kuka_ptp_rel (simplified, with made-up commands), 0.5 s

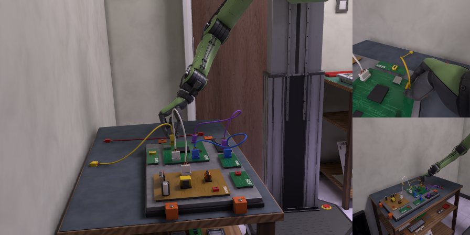R joints -5 40 58 -34 108, 384 -598 847, 42 2 -91, 2 -100 -2, 6, tips 19 30 125, 19 59 126, 6 45 62, -10 43 56. Torso joints 893. Base. Camera 1671 -613 1271, -96 3 -27, 4 100 -5

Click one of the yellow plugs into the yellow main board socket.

PTP_REL {A1 -0.58, A2 0.24, A3 -0.17, A4 1.99, A5 -2.42}
GRIP(0.0)
